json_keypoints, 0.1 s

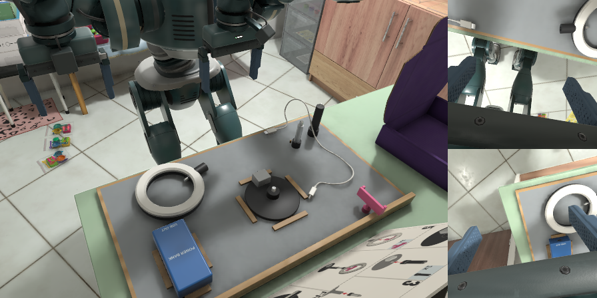R 318 -360 242, 0 0 -100, 0 100 0, 110. L 349 -51 219, 0 0 -100, 0 -100 0, 110. Base. Camera 878 -368 598, -62 36 -69, 48 88 3
{"right": {"points": [317.8, -360.2, 362.2, 317.9, -425.2, 242.2, 317.7, -295.2, 242.2]}, "left": {"points": [348.8, -50.6, 339.0, 348.8, -115.7, 219.1, 348.7, 14.3, 219.0]}, "base": [0.0, 0.0, 0.000]}

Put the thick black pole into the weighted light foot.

{"left": {"points": [350.9, -42.4, 337.0, 352.5, -87.4, 217.1, 349.4, 2.5, 217.0]}, "base": [0.0, -0.1, 0.000]}
